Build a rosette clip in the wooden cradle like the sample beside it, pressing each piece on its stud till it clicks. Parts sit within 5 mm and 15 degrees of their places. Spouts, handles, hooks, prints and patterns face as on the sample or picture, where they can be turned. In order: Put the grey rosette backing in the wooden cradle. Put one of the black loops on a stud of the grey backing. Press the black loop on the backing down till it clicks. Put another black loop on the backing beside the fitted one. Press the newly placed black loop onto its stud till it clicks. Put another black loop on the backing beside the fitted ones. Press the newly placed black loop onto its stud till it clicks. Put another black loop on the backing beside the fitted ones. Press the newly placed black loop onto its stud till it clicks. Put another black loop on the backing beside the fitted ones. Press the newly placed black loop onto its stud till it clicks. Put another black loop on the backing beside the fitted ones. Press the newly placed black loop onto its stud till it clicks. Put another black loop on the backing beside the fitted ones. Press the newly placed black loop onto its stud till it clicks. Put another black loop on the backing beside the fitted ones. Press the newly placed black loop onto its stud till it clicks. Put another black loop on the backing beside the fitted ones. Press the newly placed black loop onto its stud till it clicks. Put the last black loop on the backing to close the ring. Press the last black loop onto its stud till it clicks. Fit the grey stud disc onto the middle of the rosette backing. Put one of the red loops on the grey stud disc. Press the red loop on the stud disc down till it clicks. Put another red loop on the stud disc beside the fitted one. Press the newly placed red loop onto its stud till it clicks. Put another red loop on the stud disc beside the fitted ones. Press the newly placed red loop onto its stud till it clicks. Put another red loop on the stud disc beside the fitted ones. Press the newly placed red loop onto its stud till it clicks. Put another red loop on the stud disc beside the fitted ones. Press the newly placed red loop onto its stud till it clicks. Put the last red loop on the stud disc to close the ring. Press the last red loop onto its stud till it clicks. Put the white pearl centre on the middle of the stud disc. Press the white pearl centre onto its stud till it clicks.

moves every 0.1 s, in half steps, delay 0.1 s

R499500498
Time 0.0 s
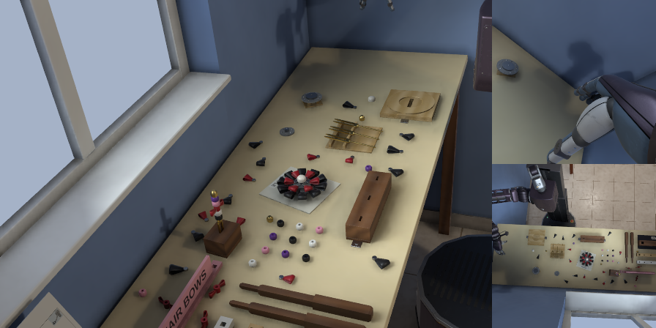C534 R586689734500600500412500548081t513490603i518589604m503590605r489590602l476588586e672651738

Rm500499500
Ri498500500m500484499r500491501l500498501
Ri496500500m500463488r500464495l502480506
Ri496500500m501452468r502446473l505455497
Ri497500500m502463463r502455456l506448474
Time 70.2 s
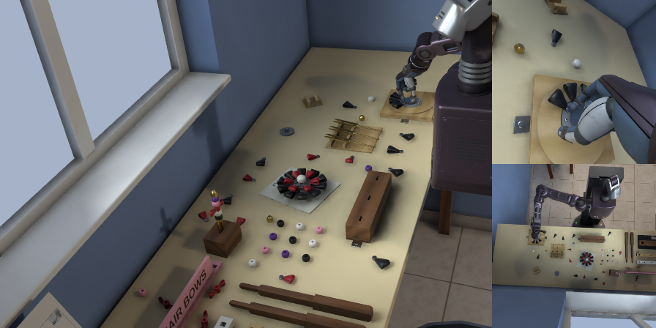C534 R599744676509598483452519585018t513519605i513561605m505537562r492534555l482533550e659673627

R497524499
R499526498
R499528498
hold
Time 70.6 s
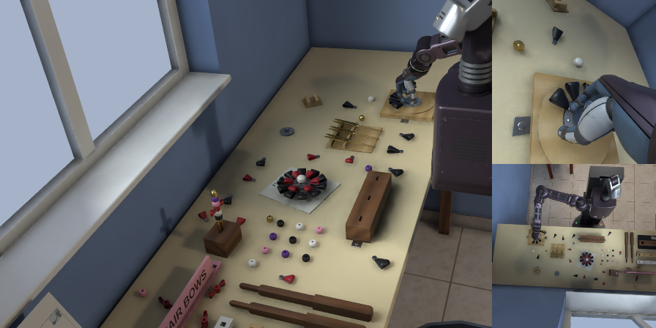C534 R599746677508599485452517586016t513519605i512558604m505537562r492534555l482533550e658674628

Ri500506502
Ri500509503
Ri500511504
Ri499512504
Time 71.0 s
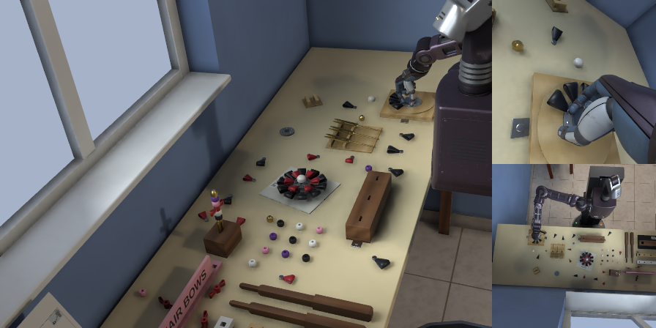C534 R599747677507599485451516586014t513519605i513553603m505537562r492534555l482533550e658674628

R502526493i499514504
R500532494i499515503
Ri499516502
Ri499518502
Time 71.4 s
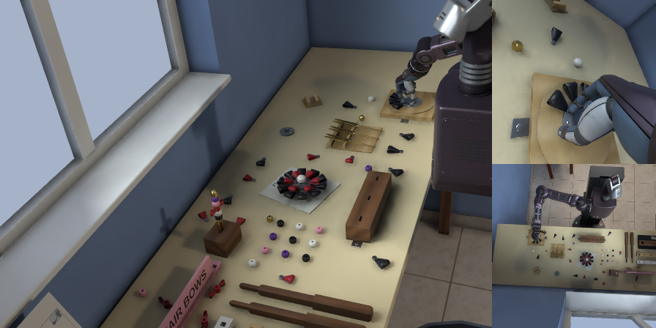C534 R599747677507599486452516586014t513519605i513553604m505537562r492534555l482533550e658674628

Ri499519502
Ri499520502
Ri499522503
R502514493t500496500i500528501
R503486490i500530501
R487462488497496497500t500496500i500530500
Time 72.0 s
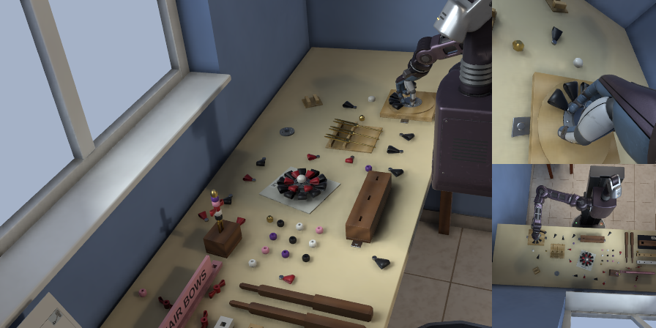C534 R599746676508599485452517586017t513517605i513558605m505537562r492534555l482533550e658674628

R459448481499490498500i500519499
R430448467503486501500i499490500
R407464456503482501500i499482501
R395480454503480503500i500483500
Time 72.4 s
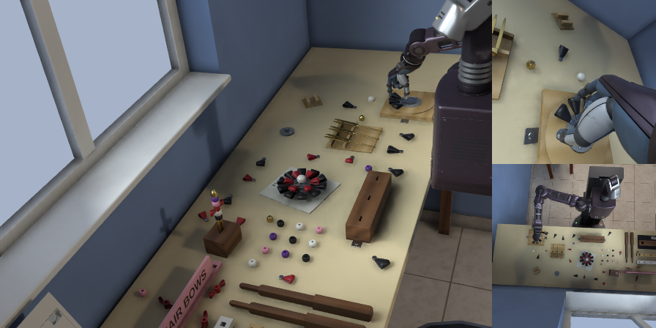C534 R591738672509599486446517583030t513514605i512577606m505537562r492534555l482533550e658673628

R391490454503480503500
R388492452503482503500i500496500
R387494450505482502500
R387496450505480502500i500499500
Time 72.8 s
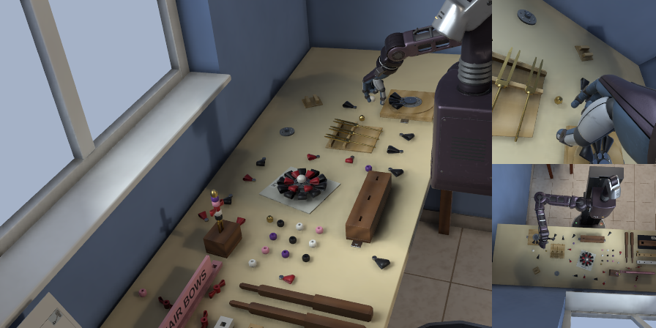C534 R570735664509599489436514575024t513514605i513565606m505537562r492534555l482533550e648675635

R390498452504480505500
R391498454502480506500
R393500453504482505500
R392500451503482503500
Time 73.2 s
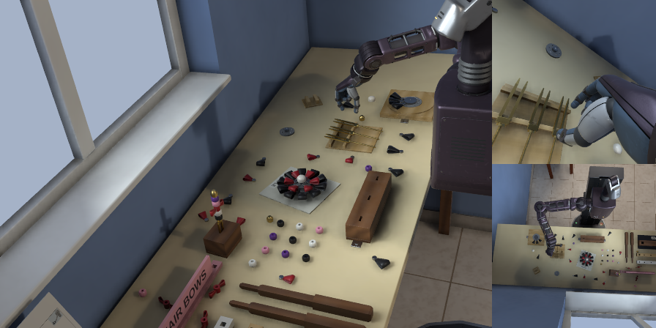C534 R549735655508599493426511566023t513514605i513564605m505537562r492534555l482533550e632679641

R392500451503482503500e407512514
R390500452502480506500e402508507
R391502454504480505500
R393504453504480505500
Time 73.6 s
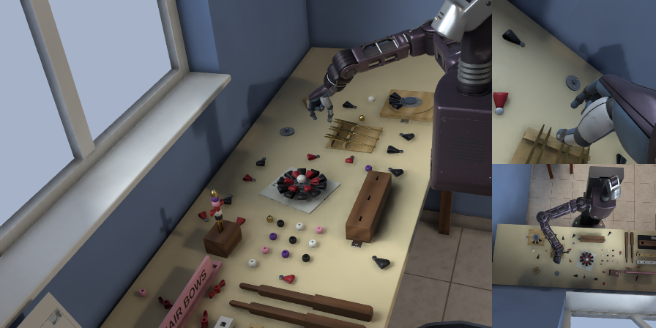C534 R527735646506600496418508557023t513514605i513564605m505537562r492534555l482533550e613681644

R393506453504482505500
R392508451502482506500
R392510451502480506500
R394514452502480506500
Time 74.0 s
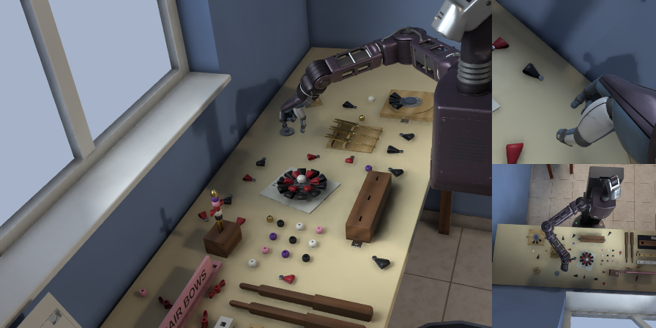C534 R506737637504600498411505546023t513514605i513564605m505537562r492534555l482533550e594684642

R397522453502480506500
R412534460502484506500e422516463
R438546472502486506500e448520470
R467540485502490506500
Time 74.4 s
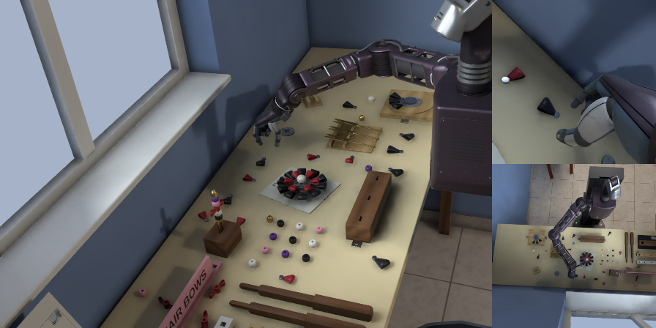C534 R487742629502600499406502535023t513514605i513564605m505537562r492534555l482533550e576688635

R489522493
R499506496
R501500497
hold
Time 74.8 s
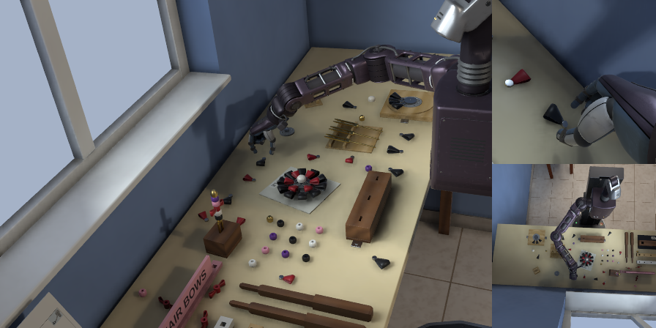C534 R484746628500600500405500531023t513514605i513564605m505537562r492534555l482533550e572690633

hold
hold
R502498499
R504498499
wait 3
R491510488501500502500t500505500i500494500
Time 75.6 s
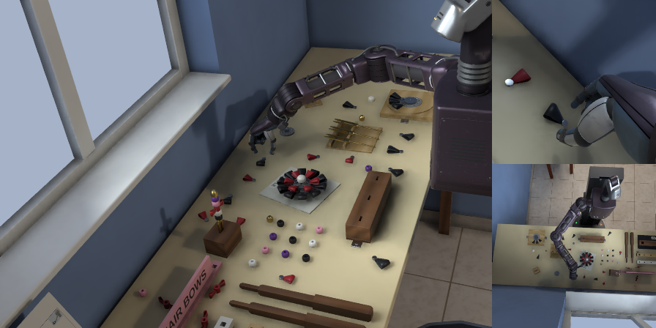C534 R485746628499600500405500531023t513514605i513564605m505537562r492534555l482533550e573690633

R483524478501500504500
R484532480t500505500
R494528489t500505500i500494500
R501518497501500502500t500505500i500494500
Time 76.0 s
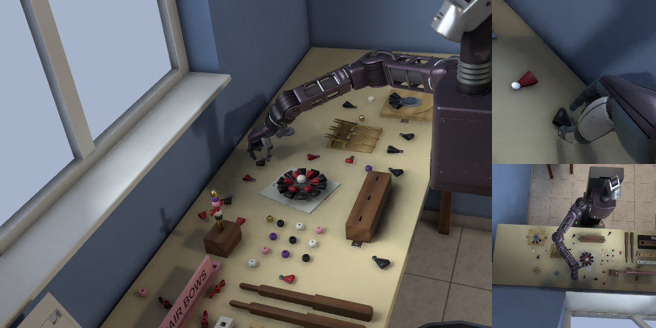C534 R482751625498600500405498531016t513519605i513559606m505537562r492534555l482533550e570693631

R502510499t500505500i500494500
Rt500505500i500494500
Rt500505500i501494500
Rt500504499i501496499
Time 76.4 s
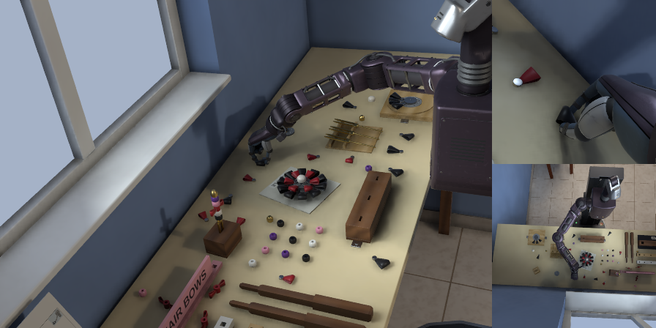C534 R482753625497600501405497531009t513523605i513553606m505537562r492534555l482533550e570694630

Rm500500499r500500499l500500499
Ri500497498m500500498r500500498
Rl500500498
hold
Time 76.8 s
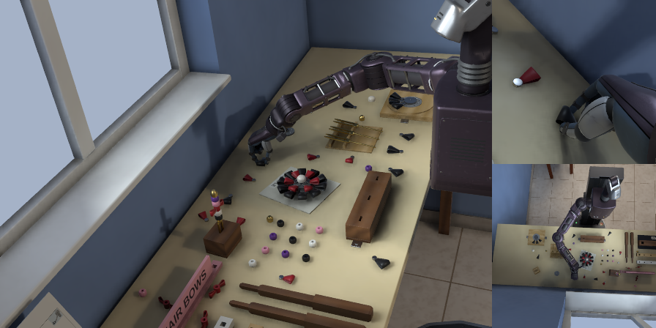C534 R482753625497600501405497531008t513524605i513552606m505537561r492534555l482533549e570694630

R501490497
R501472497
R511450502
R530434510
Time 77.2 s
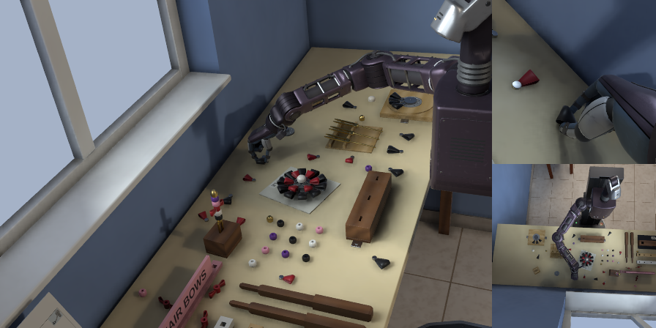C534 R482750625497600501405497531008t513524605i513552605m505537560r492534553l482533548e570694631

R556434519500502500500
R582446531499504498500
R602466539
R610478542499502498500e604476538
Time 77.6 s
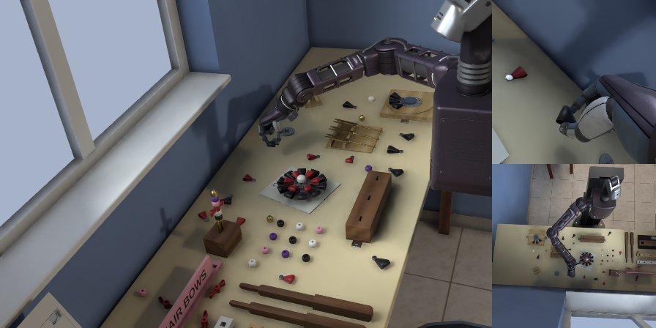C534 R491740629497600501405497533008t513524605i513552605m505537560r492534553l482533548e580688637

R612484543500502500500
R612488541499504498500
R612492541499504498500
R612494541
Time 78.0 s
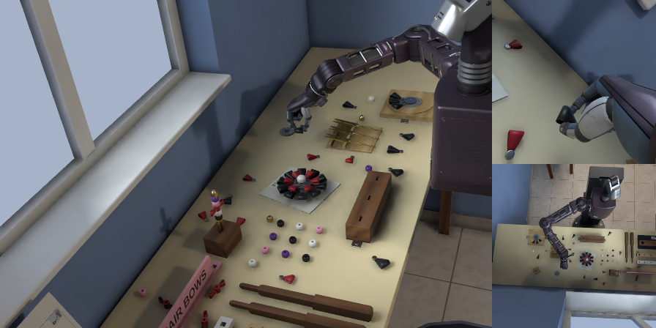C534 R515736639498600501406498535008t513524605i513552605m505537560r492534553l482533548e601684643

R612496543499502498500
R611496544499502498500
R611498544499504498500
R612500543
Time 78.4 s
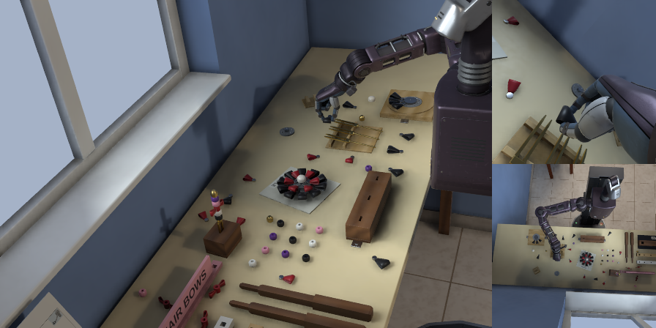C534 R537735647498600500407498536008t513524605i513552605m505537560r492534553l482533548e623681643

R612500541499504498500
R610500542
R608502543e588480461
R611504544499504498500e582486456
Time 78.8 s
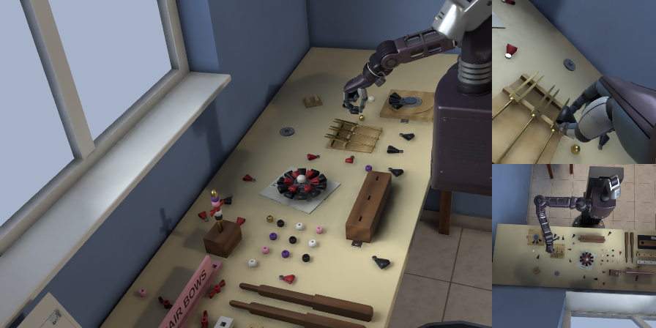C534 R558735656499600500408499538008t513524605i513552605m505537560r492534553l482533548e643676638

R610506542e571486456
R610508542
R608512543502502499500
R609518545502504499500
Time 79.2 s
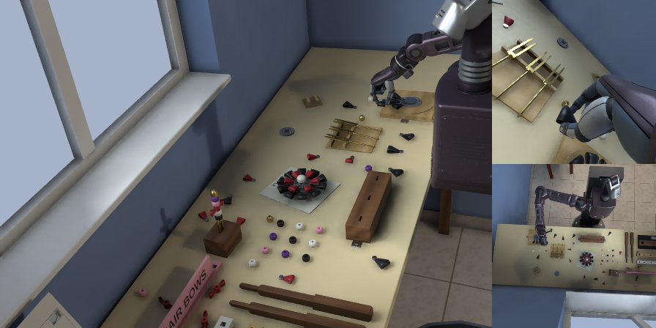C534 R580737665499600500408499540008t513524605i513552605m505537560r492534553l482533548e657673629

R593526538
R568538528499502498500
R538536516
R515522507
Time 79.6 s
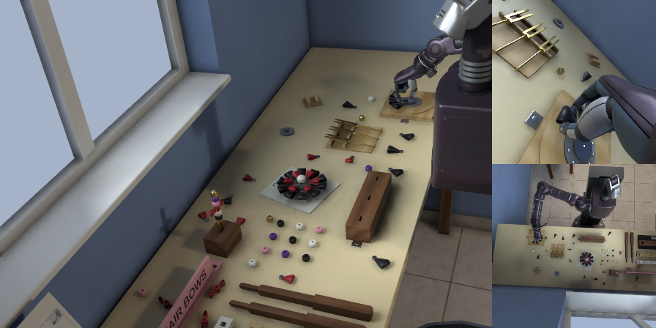C534 R596741671499600500409499542008t513524605i513552605m505537560r492534553l482533548e664672623

R502506499
hold
hold
hold
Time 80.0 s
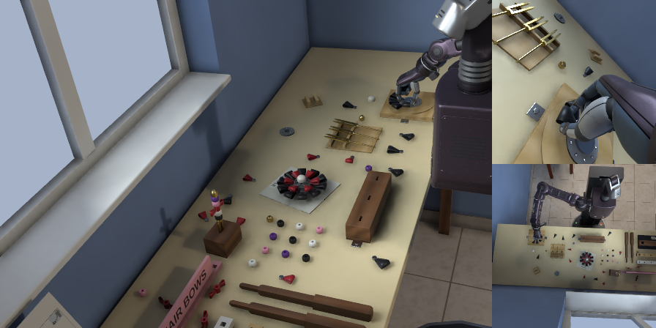C534 R598744672500600500409500542008t513524605i513552605m505537560r492534553l482533548e664673623

hold
R495498498
hold
R495500498
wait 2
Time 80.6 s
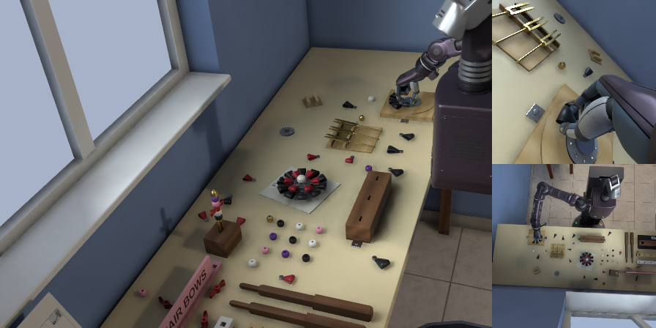C534 R597744672500600500409500542008t513524605i513552605m505537560r492534553l482533548e664673623

hold
R499506498
R499514498
R499516498
R497512499
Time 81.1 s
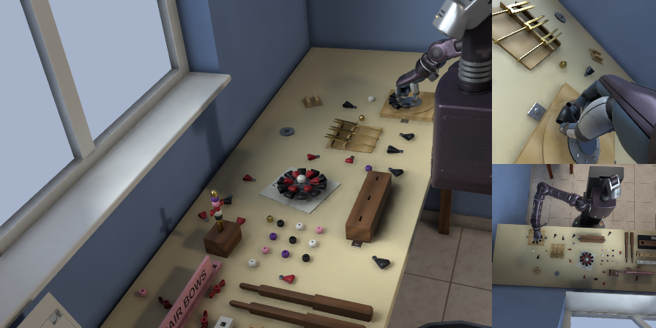C534 R598746672500600500409500542008t513524605i513552605m505537560r492534553l482533548e664673623

R497508499
R497504499
hold
hold
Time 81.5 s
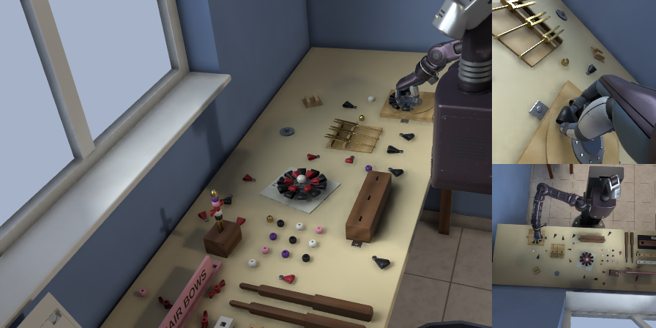C534 R597748672500600500409500542008t513524605i513552605m505537560r492534553l482533548e663674624

Rt500503499i500498500m500500499r500500499
Rt500501500i500499500
Rt500499500i500501500m500500501r500500501
Rt500496500i500503500m500500501r500500501
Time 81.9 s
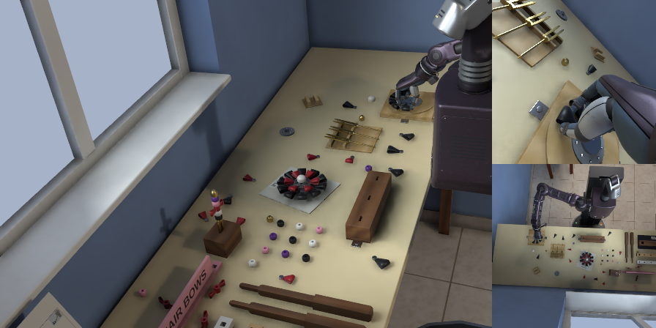C534 R597748672500600500409500542009t513524605i513553606m505537560r492534553l482533548e663674624

Rt500495500i500505500
Rt500495500i500507500m500500501r500500501l500500501
Rt500497500i500505500
Rt500499500i499506500m500500501r500500501
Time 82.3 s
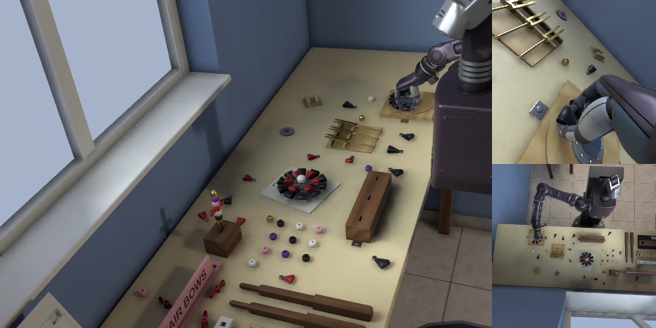C534 R598748672500600500409500542015t513519605i513555605m505537561r492534554l482533548e663674624

Ri499506500m500500501l500500501
Ri499506500r500500501l500500501
Ri499507501l500500501
R493500492i499507501
R489498483i499508501
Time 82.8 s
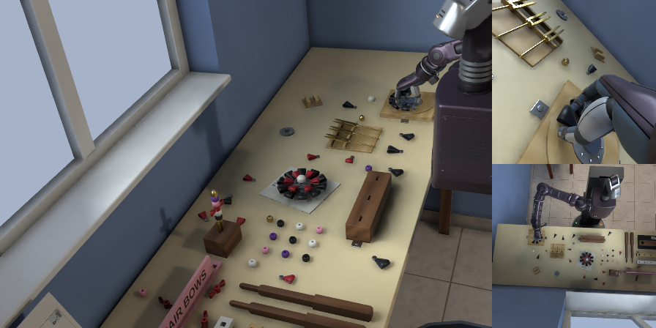C534 R598748672500600500409500542017t512518605i513557605m505537562r492534555l482533549e663674624

R485496476
R485494478
R491484488i500503500
R503474501499500498500i500498500
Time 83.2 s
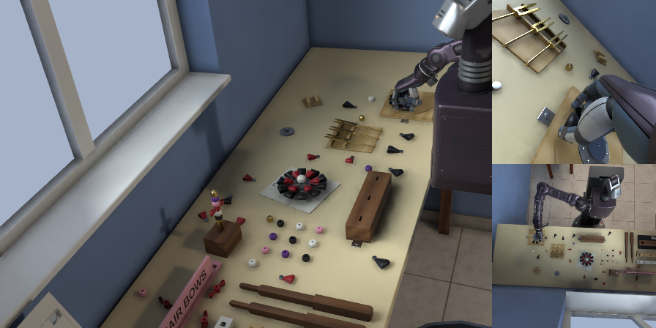C534 R596747668500600500409500542020t512518605i512564606m505537562r492534555l482533550e664672624

R520472518496500491500i500496500
R535480532491500482500i500495500
R539492535488500474500e484506515
R532504529488500474500
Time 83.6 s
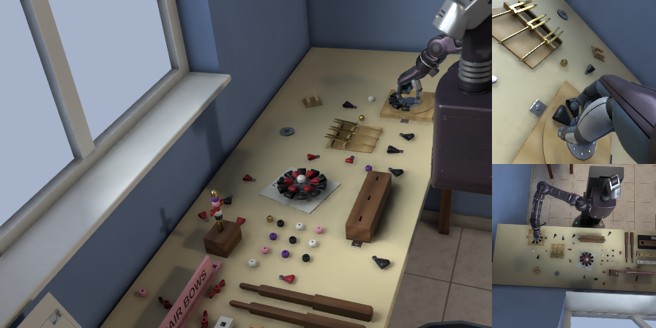C534 R601742672507600496409508542019t512518605i512561606m505537562r492534555l482533550e664671623

R517514517494500483500
R507522506
R500528500
R499528498
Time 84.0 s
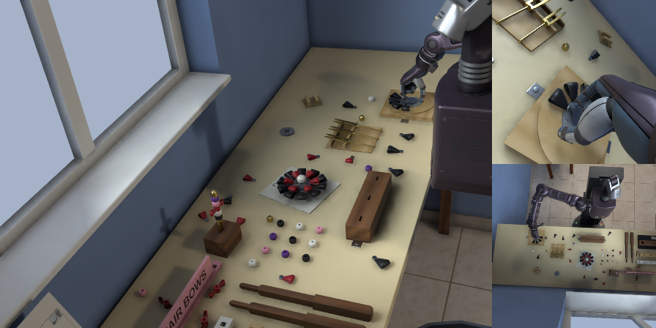C534 R604745675517598492411518541018t512518605i512560606m505537562r492534555l482533550e661672626

R499528498499500498500i500501500
R499534498
R501534497i500504501
Ri500507503
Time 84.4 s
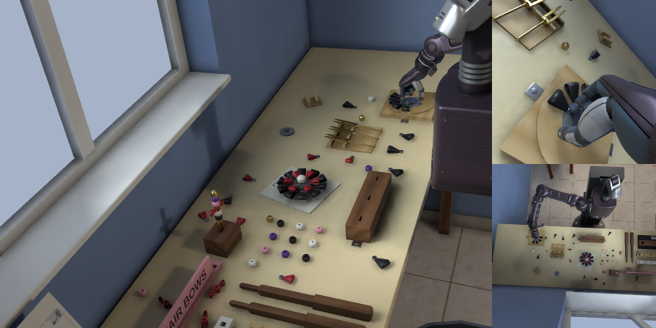C534 R603747676515599494411516542015t512518605i513554603m505537562r492534555l482533550e660673627

Ri500510504
Ri500511504
Ri500513504
R508512493t500496500i500519503
R510484492i500522503
R494462485t500497500i500522502
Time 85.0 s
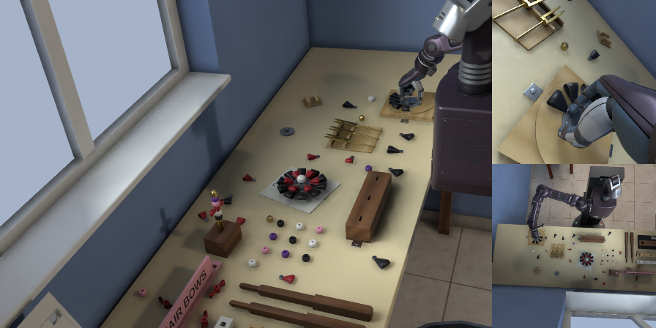C534 R603747676515599493411516542016t512518605i513555604m505537562r492534555l482533550e660673627

R464448473500498500500i500517500
R434452456i499496500
R415466444501498502500i499489500
R402482439501496502500
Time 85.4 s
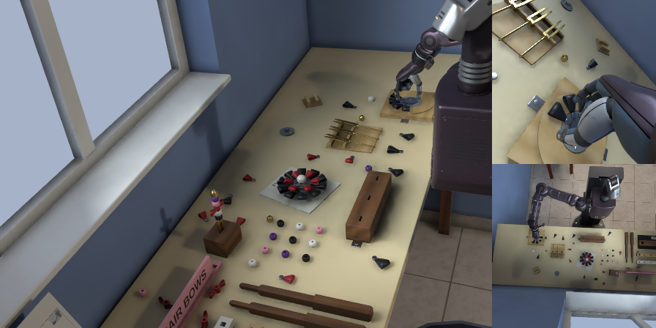C534 R599739671516598493410517541029t512515605i513576606m505537562r492534555l482533550e661671626

R398488438501496504500i500494499e464514529
R397492436501496504500
R400494437501498504500
R399496435501498504500
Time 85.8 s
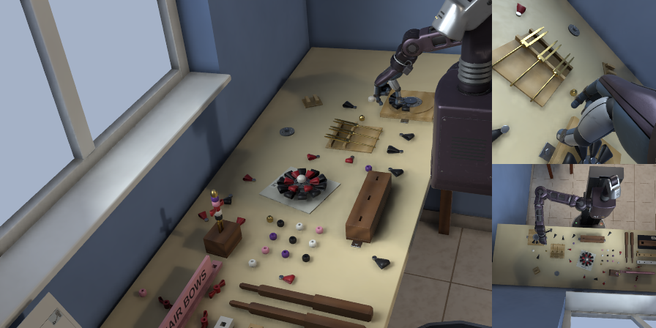C534 R580736660514599494409516539024t512514605i512564605m505537562r492534555l482533550e655672631

R399496435501498504500
R399496435501498504500
R400498437501498504500
R400498437500496504500
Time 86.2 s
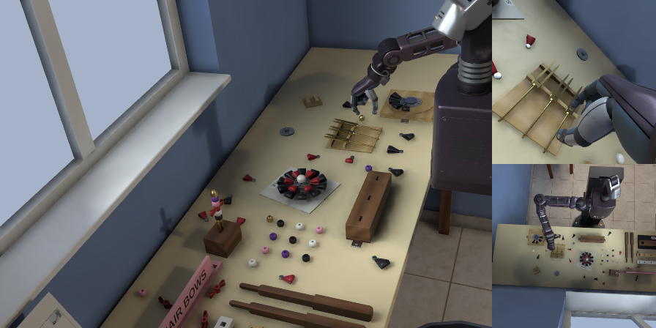C534 R560735648513599495408513538024t512514605i512564605m505537562r492534555l482533550e642676638

R399498435500496504500
R400500437501496504500
R400500437502498506500
R401500437502498506500
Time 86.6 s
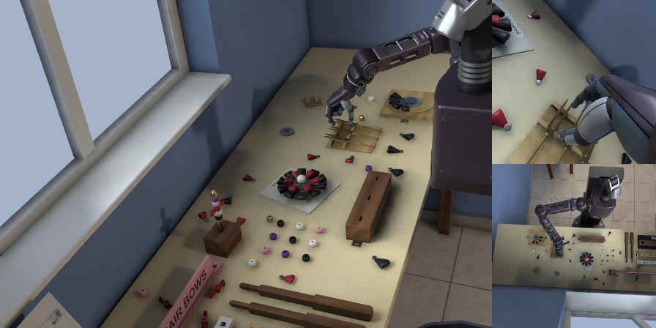C534 R541735636510599496407511535024t512514605i512564605m505537562r492534555l482533550e624681643

R401500437501498504500
R401500437501496504500e390518492
R401500437501496504500e392514485
R401502437e393512478
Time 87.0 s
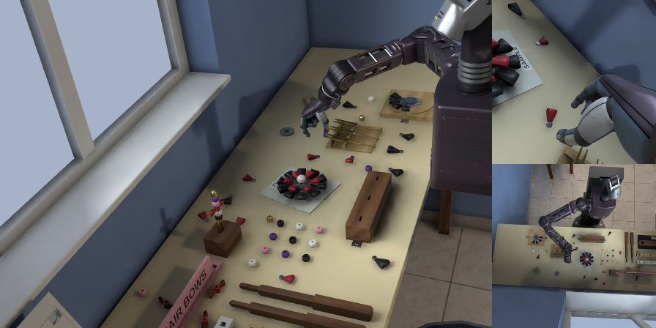C534 R521735624508600497406508534024t512514605i512564605m505537562r492534555l482533550e603686643

R401502437501498504500
R401502435502498506500
R401502435502496506500
R401504437
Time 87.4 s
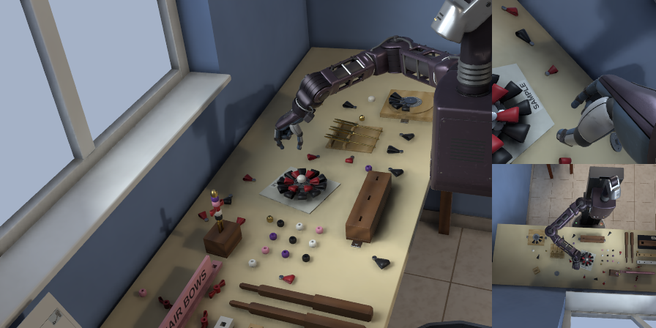C534 R502736612506600498406506532024t512514605i512564605m505537562r492534555l482533550e582688638

R402506439501498504500
R403508436502498506500
R403510436502496506500e418502430
R404514438502496506500
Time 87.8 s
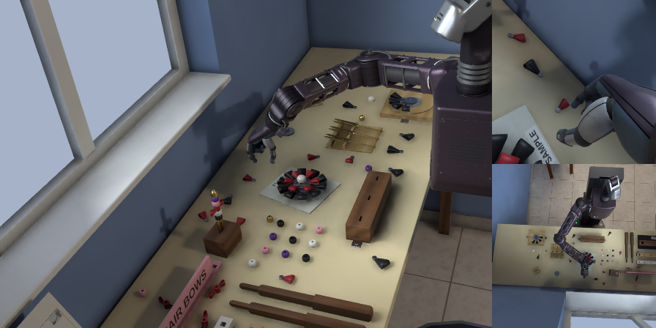C534 R482737600504600499405504531024t512514605i512564605m505537562r492534555l482533550e563691626

R404520438
R418532447502498506500
R441542462
R469540480501498504500
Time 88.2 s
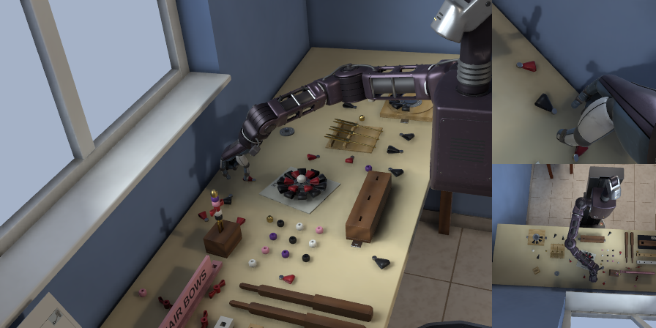C534 R464741588502600499404502529024t512514605i512564605m505537562r492534555l482533550e548692610

R488524492
hold
hold
hold
